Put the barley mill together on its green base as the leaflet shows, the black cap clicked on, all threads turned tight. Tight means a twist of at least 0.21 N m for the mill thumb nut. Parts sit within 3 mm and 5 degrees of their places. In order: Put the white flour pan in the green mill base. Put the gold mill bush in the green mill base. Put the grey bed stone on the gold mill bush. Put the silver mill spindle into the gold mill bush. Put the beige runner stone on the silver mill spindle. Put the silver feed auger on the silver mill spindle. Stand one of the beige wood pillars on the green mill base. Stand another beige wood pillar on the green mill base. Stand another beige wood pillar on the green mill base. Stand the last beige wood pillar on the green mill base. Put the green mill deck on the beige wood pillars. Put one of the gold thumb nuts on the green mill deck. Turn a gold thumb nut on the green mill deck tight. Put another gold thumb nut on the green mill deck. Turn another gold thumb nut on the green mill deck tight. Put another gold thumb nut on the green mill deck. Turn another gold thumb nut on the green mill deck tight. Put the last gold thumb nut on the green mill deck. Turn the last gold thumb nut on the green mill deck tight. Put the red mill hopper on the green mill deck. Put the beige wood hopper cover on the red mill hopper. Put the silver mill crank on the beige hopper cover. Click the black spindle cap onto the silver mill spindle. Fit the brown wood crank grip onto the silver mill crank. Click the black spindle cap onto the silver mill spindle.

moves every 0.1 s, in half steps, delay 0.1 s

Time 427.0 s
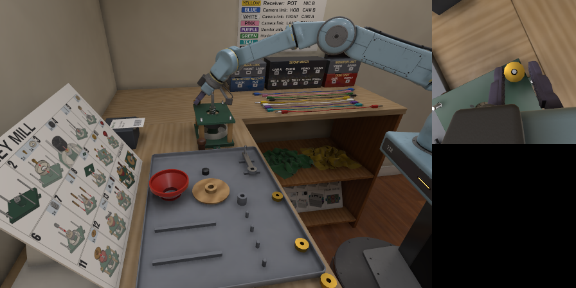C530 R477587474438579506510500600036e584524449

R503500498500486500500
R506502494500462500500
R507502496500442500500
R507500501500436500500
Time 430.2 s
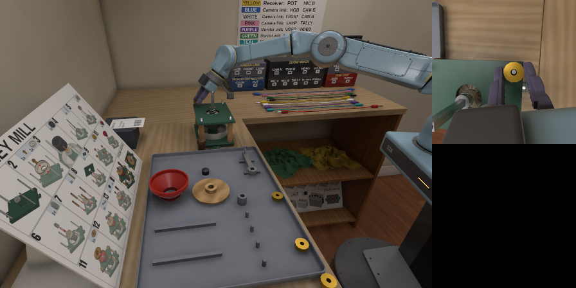C530 R479587473442578478465500594027e585536461

R494500501499566498500e492438440
R494500501499568498500
R495500503500556500510
R498498501500530500509
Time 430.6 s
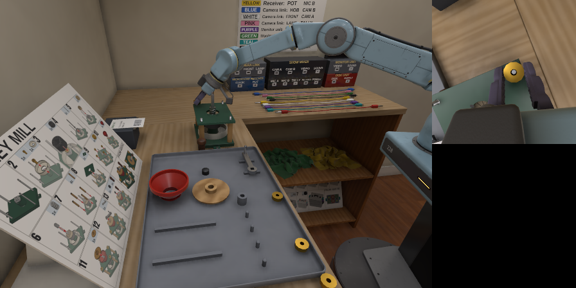C530 R477587474438579506510500600027e584525450

hold
hold
R502500499500486500500
R504502495500458500500
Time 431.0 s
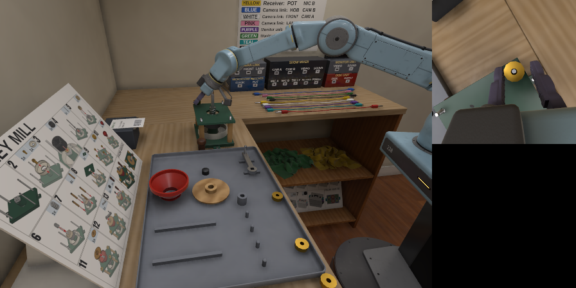C530 R477587473439579510517500599036e583524445

R509502495500438500500
R508500498500432500500
R507496501498436501488
R504500503498462501500
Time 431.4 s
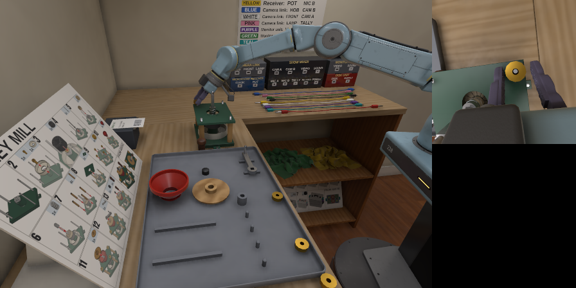C530 R479587473441579484474500596036e586529457

hold
hold
R501500497500500500494
hold
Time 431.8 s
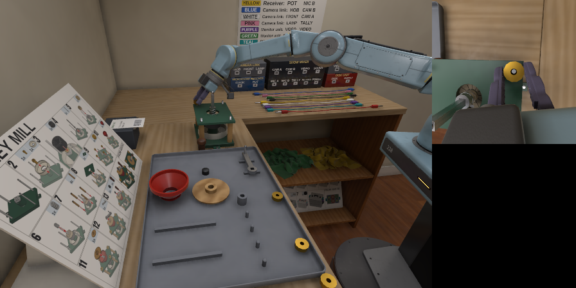C530 R479587473443579477463500593027e585536460

R499500498500506500500
R495500498500532500500
R493500499500558500500
R491500500500568500500
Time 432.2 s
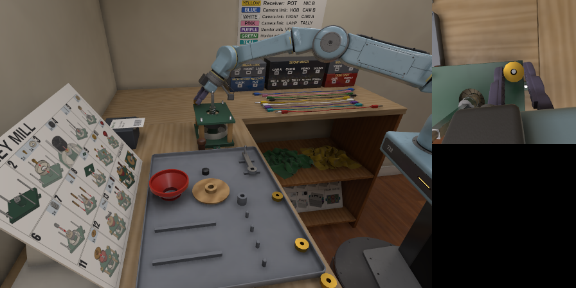C530 R478587473440579486478500598027e586532459

R494500501500568500510
R496500502500546500500
R498498501500520500500
hold
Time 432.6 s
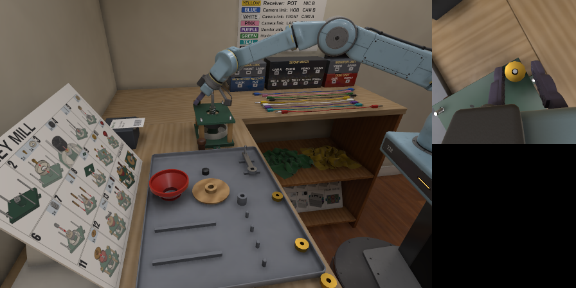C530 R477587474439579511517500598037e583524446

R500500500500498500500
R503500496500476500500
R508500493500448500500
R509500495500432500500
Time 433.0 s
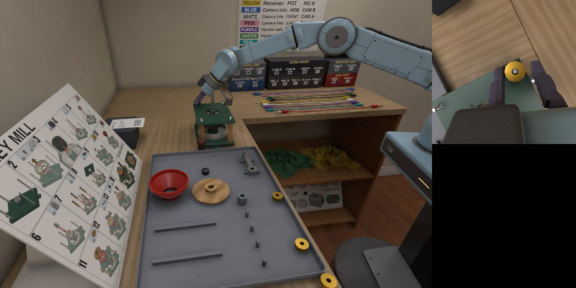C530 R477587473439579504506500600037e584524448

R507500501500430500500
R506500503498446501487
R504500503498472501500
hold
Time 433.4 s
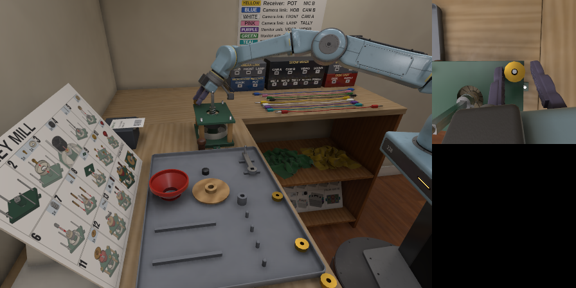C530 R479587473442579479466500594036e586534460

hold
R497498499500516500494
R493500499500544500500
R491500500500564500500
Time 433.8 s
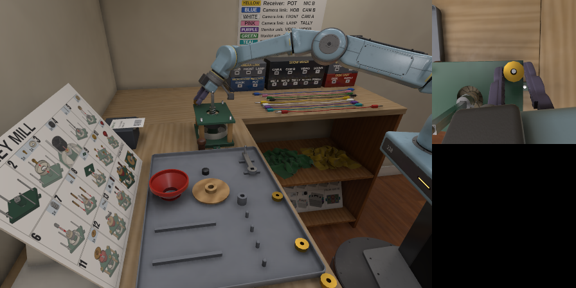C530 R479587473441579482471500596027e586534460

R492500502500568500500e485452424
R494500501500560500500e481474421
R496498502500536500500
hold
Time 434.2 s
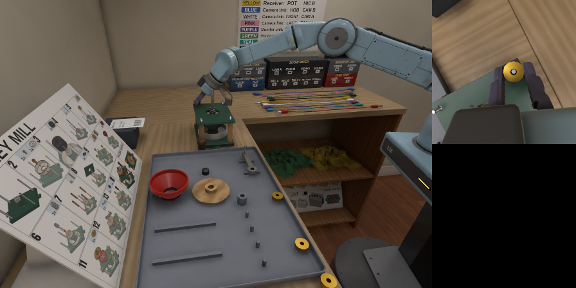C530 R477587474439579510516500599027e583524447

R500498500
hold
R500498500500500500510
hold
hold
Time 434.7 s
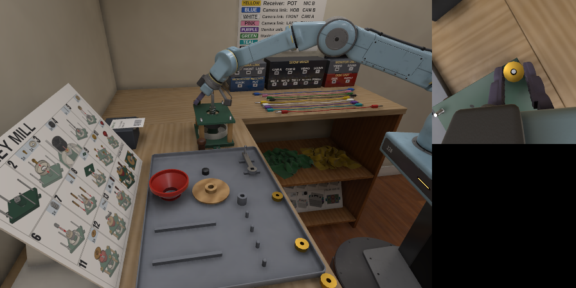C530 R477587474439579511518500598029e583524445

hold
R502502499500492500500
R504502495500466500500
R508502493500442500500
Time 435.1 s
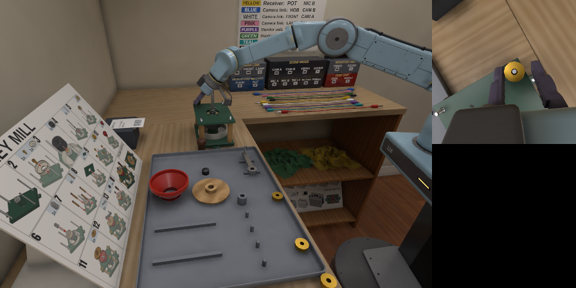C530 R477587473439579510515500599037e583524446

R508500498498432501500
R507498501498434501487
R505498504500456500500
R502500503
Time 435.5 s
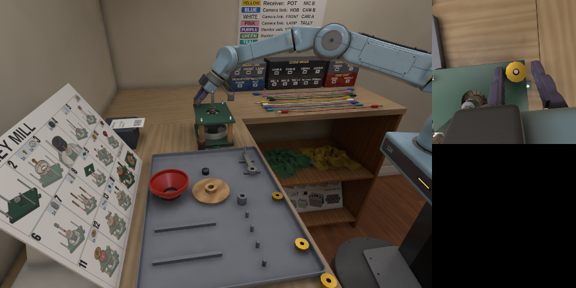C530 R479587473441579481470500595037e586533459

hold
R501500502498500501500
R500500500
hold
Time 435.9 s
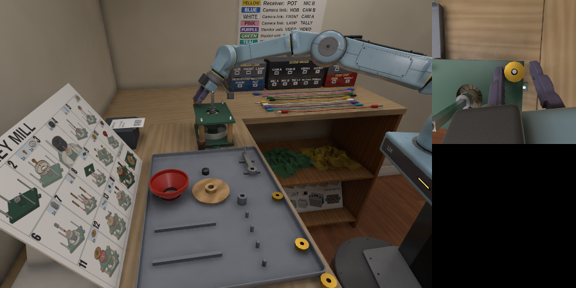C530 R479587473442578477463500593030e585536460

R500500500500500500494
R499500498500502500500
R496500497500526500500
R493500499500554500500e498436460
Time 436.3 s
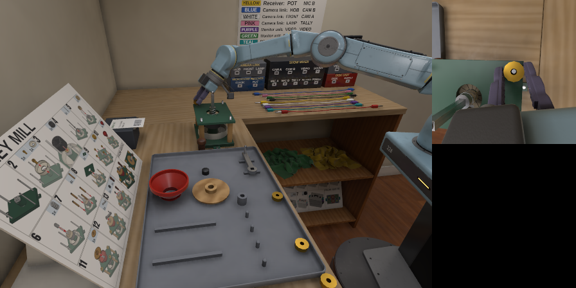C530 R479587473442578477464500593027e585536460

R492502502500566500500
R492502502499568498510
R495500503500552500509
hold
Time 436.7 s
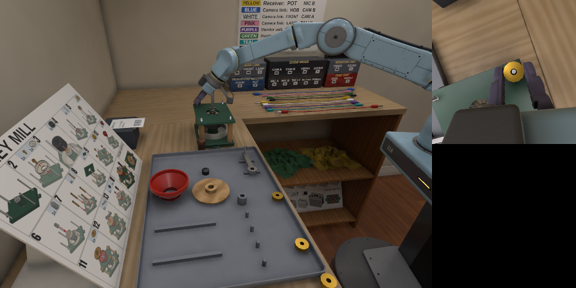C530 R477587474438579504507501600027e584525449

R499498503500506500500
hold
R502500499502482499500
R506502494500452500500
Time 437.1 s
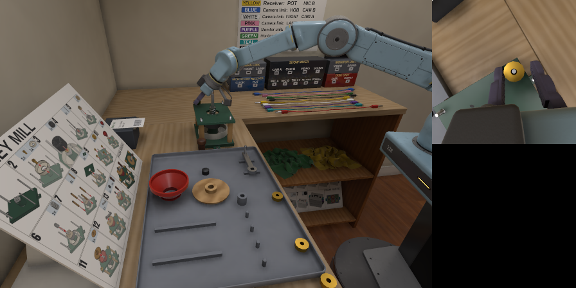C530 R477587474439578511518500598036e583524445

R509502495499434498500
R508500498500430500500
R507498501500440500488
R505498504498468501500
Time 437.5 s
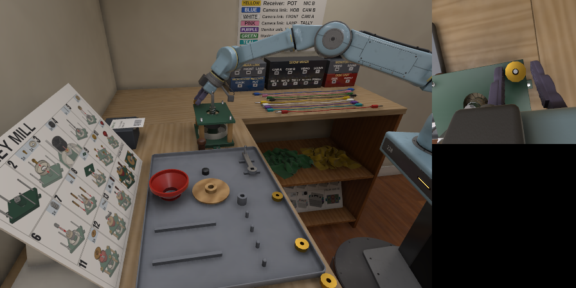C530 R478587473440579486476500597036e585530457

hold
hold
R498500497500510500497
R495500498500538500497
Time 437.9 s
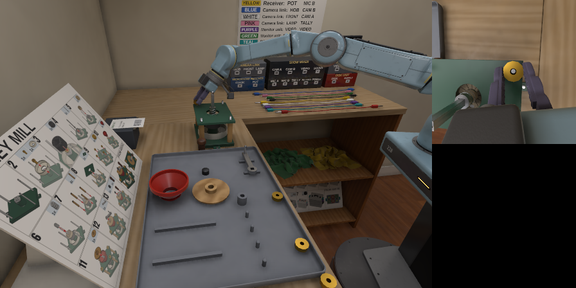C530 R479587474443579477463500593026e585536460

R493500499500560500500
R491500500500568500500
R492500502500564500510
R496500500500542500500
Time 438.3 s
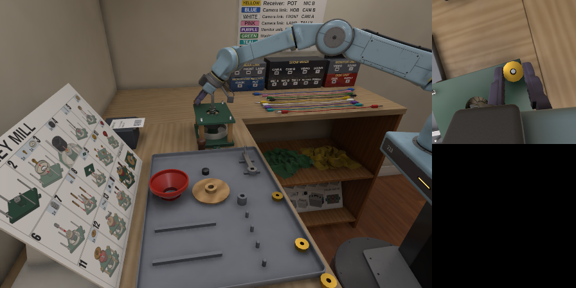C530 R478587474438579500500500600026e585526452

hold
hold
R500500500500496500500
R503500496500470500500
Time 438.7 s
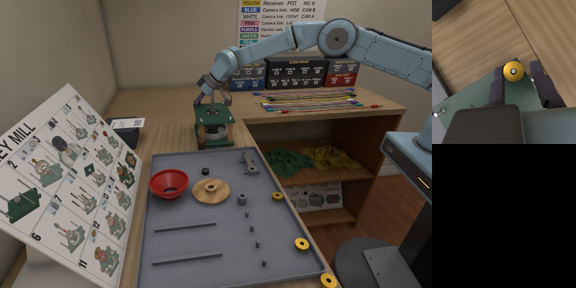C530 R477587474439579511518500598036e583524445

R506500494500444500500
R508500498500432500500
R506498499498432501488
R506500503498452501500
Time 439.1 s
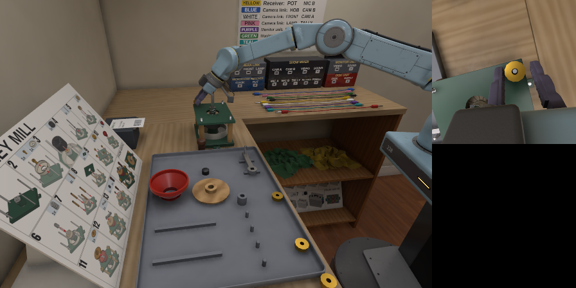C530 R478587473439579490484500599036e585528456

R505500504498480501500
hold
R502498499500498500494
hold
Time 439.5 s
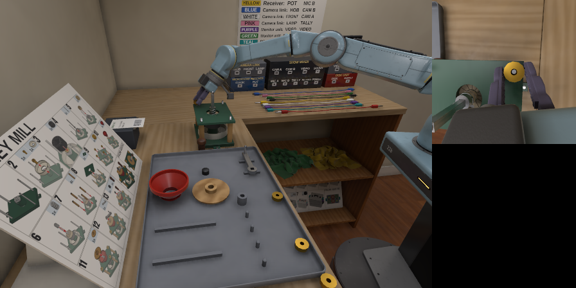C530 R479587473443579477463500593027e585536460

hold
R496498497500522500500
R493500499500550500500
R492500502500566500500e495436441
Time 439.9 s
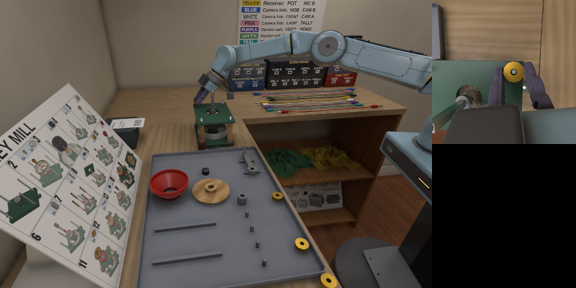C530 R479587473442579480468500595027e585534460

R492500502500570500500
R495500503500556500510
R498498501500528500509
hold
